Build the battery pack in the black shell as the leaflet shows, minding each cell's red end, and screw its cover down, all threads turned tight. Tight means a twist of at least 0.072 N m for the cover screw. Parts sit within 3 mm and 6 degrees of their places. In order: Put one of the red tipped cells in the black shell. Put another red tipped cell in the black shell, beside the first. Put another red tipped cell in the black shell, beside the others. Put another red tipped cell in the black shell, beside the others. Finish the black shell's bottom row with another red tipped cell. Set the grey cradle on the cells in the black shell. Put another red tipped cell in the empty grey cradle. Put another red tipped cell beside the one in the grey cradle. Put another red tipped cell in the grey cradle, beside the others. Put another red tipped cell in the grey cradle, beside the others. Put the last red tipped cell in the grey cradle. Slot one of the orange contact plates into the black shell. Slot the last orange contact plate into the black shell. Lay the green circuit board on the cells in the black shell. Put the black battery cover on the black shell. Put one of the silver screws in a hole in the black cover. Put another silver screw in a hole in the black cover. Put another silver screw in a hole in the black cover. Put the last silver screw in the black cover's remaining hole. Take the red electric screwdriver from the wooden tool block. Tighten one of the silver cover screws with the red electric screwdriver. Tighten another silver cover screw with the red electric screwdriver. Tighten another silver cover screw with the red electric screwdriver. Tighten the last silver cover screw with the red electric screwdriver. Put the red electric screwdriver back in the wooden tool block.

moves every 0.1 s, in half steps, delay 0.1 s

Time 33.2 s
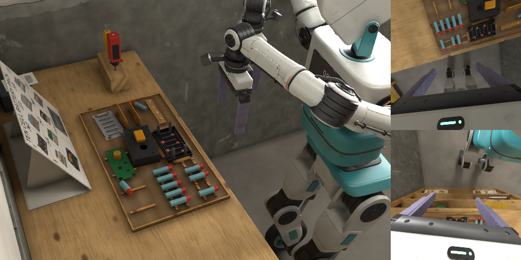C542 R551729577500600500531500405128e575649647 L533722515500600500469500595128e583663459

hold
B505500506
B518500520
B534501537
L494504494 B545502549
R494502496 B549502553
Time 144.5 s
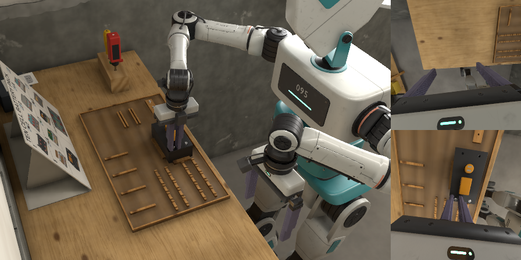C542 R493768529497600499590503544015e499700605 L550722426500600500450500586128e620672406

R498496501
R498474505501500497500
R496454514502500495500
R487464543501500496500
R475488574
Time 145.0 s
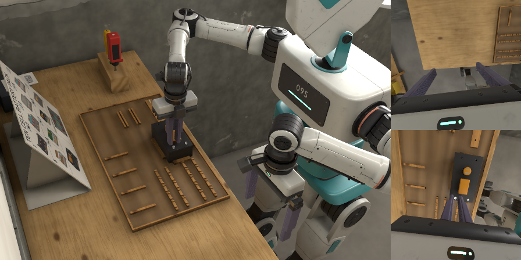C542 R492762532499600500590501544015e499698606 L550722426500600500450500586128e620672406

R466504598
R463510612
R460512617
R461514619
R461514619
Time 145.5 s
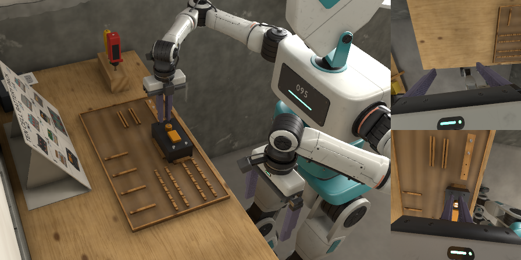C542 R483763561500600499590501544015e511700629 L550722426500600500450500586128e620672406

R462516617
R464522610
R466528598
R477540563
R489546529
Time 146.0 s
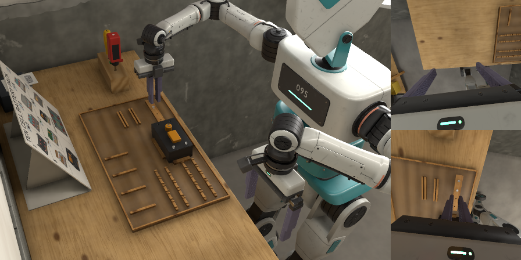C542 R473770591500600499590501544015e526701644 L550722426500600500450500586128e620672406

R497530510
hold
hold
R499500498
hold
hold
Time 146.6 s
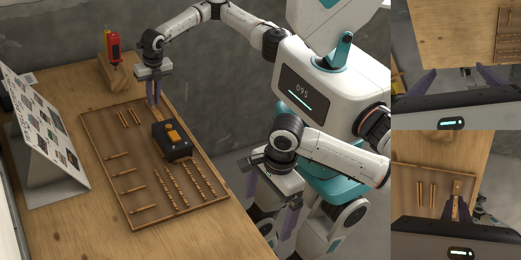C542 R473775593500600499590501544015e528702645 L550722426500600500450500586128e620672406

R500516500
R500530500502502499500
R500524500
R498508501500500500491
hold
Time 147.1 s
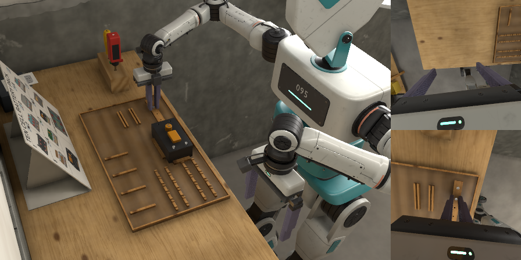C542 R473779593500600500590500543015e527702644 L550722426500600500450500586128e620672406

R501500502
hold
hold
hold
R500496500
R501474497
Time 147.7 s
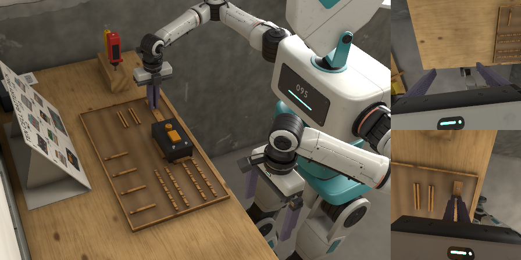C542 R473779593500600500590500543008e527702644 L550722426500600500450500586128e620672406

R505450490
R520446466
R535454437
R545458417
R551462408e461490467 Le498500501
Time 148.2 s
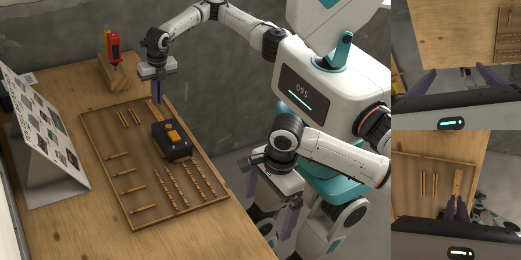C542 R478767583499600500590500543008e525701643 L550722426500600500450500586128e620672406

R550470413
R541478424
R529502450
R514522474
R505520490
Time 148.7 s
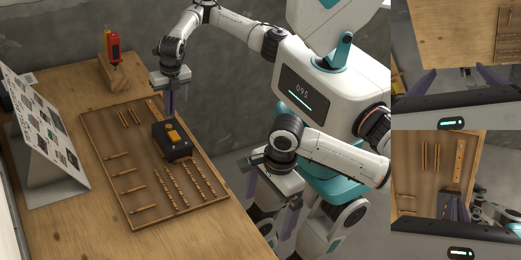C542 R489763563500600501590500543008e515700634 L550722426500600500450500586128e620672406

R501508497
hold
hold
R500502500499500503500
R500504500496500508500
R500506500496498508500
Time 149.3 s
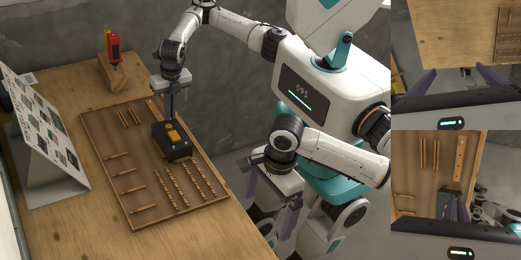C542 R489765563500600500590500543008e515700633 L550722426500600500450500586128e620672406

R500506500498498505500
R500508500
R500508500
R500508500
R500510500
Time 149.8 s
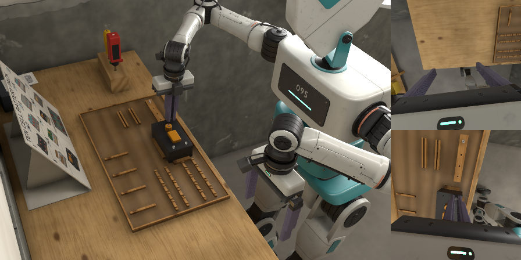C542 R489767563495600498590506544008e517701635 L550722426500600500450500586128e620672406

R500508500
hold
hold
R500502500500500500507
hold
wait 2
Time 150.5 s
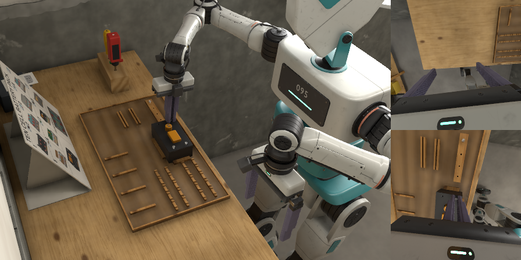C542 R489768563495600498590505544008e517701635 L550722426500600500450500586128e620672406

hold
hold
R499486503501500497500
R499462504502500493500
R490462520502500493500
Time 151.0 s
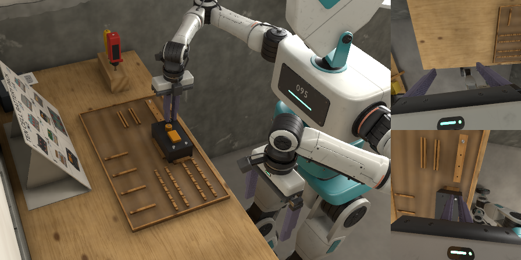C542 R489766563497600498590504544015e517701635 L550722426500600500450500586128e620672406

R475488549502500495500
R460516575
R448534594
R442542603
R441542605
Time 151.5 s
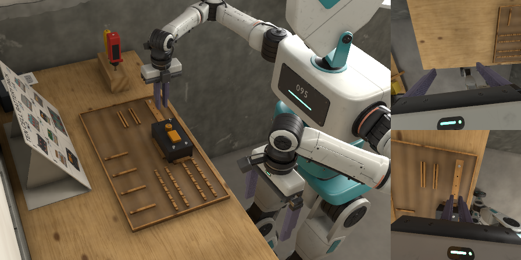C542 R481766579500600499590500544015e523701641 L550722426500600500450500586128e620672406

R449536592501502502500
R463528570
R476516542
R489506517
hold
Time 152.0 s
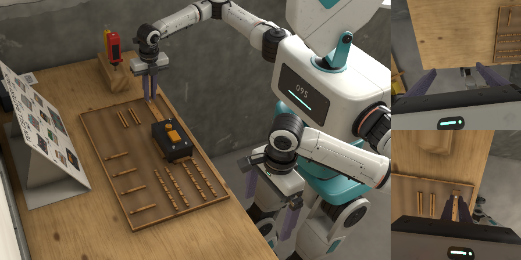C542 R469775601500600499590500543015e529701646 L550722426500600500450500586128e620672406

hold
hold
R500516500
R502530499
R503524501
